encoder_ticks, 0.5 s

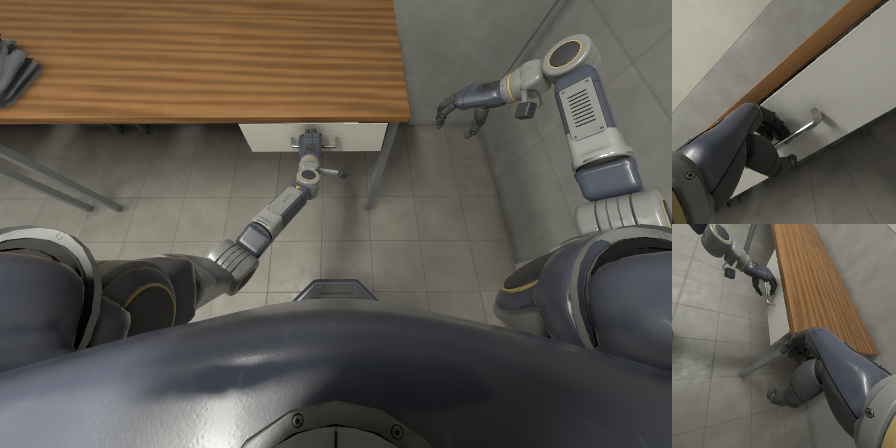R joints 56 66 -68 63 91 -78 -61, 558 -321 877, 0 0 -100, 50 87 0, 61, tips 15 9 124, 21 85 125, 4 85 125, -13 85 122, -28 87 109. L joints 1 23 -37 51 -75 -27 99, 645 63 693, 58 0 -82, -82 0 -58, 32, tips 15 -24 125, 21 -70 125, 4 -71 124, -13 -77 121, -28 -73 110. Torso joints 545. Base. Head 0 69. Camera 88 -2 1379, 36 0 -93, 0 -100 0
2687,2802,1275,2769,3082,1157,1356,61,15,9,124,21,85,125,4,85,125,-13,85,122,-28,87,109,2055,2308,1630,2626,1190,1737,3178,32,15,-24,125,21,-70,125,4,-71,124,-13,-77,121,-28,-73,110,545,0,0,2048,2047,2831

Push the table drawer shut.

2687,2802,1275,2768,3082,1157,1355,60,14,8,124,21,84,125,5,84,125,-13,85,122,-27,87,109,2057,2308,1634,2631,1203,1741,3160,38,15,-23,125,21,-69,126,4,-84,128,-13,-71,121,-27,-72,110,545,0,0,2048,2048,2830
